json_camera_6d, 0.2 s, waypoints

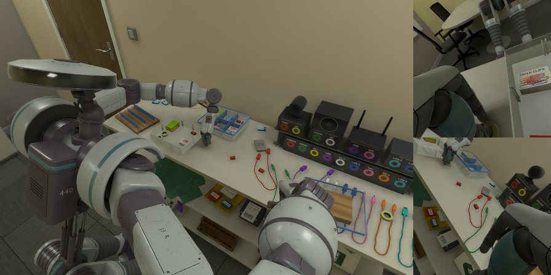R 275 251 886, 6 76 65, 10 -65 75, 19, tips 21 31 153, 23 86 155, 9 55 93. L 4 23 1389, 4 76 65, 21 -64 74, 0, tips 22 -45 153, 25 -71 155, 9 -55 86. Base. Camera 943, -5 -76 -65
{"right": {"position": [0.275, 0.251, 0.886], "rotation": [-0.994, -0.018, 0.110, 0.095, -0.652, 0.752], "gripper": 0.019, "thumb": [0.021, 0.031, 0.153], "index": [0.023, 0.086, 0.155], "middle": [0.009, 0.055, 0.093]}, "left": {"position": [0.004, 0.023, 1.389], "rotation": [-0.977, -0.105, 0.185, 0.208, -0.643, 0.737], "gripper": 0.000, "thumb": [0.022, -0.045, 0.153], "index": [0.025, -0.071, 0.155], "middle": [0.009, -0.055, 0.086]}, "base": [0.000, 0.000, 0.000]}

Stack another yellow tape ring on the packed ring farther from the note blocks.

{"right": {"position": [0.274, 0.251, 0.886], "rotation": [-0.994, -0.018, 0.110, 0.095, -0.652, 0.752], "gripper": 0.019, "thumb": [0.022, 0.031, 0.153], "index": [0.022, 0.085, 0.155], "middle": [0.008, 0.055, 0.093]}, "left": {"position": [0.003, 0.014, 1.381], "rotation": [-0.977, -0.105, 0.185, 0.209, -0.644, 0.736], "gripper": 0.000, "thumb": [0.022, -0.047, 0.152], "index": [0.025, -0.068, 0.154], "middle": [0.009, -0.054, 0.086]}, "base": [0.000, 0.000, 0.000]}
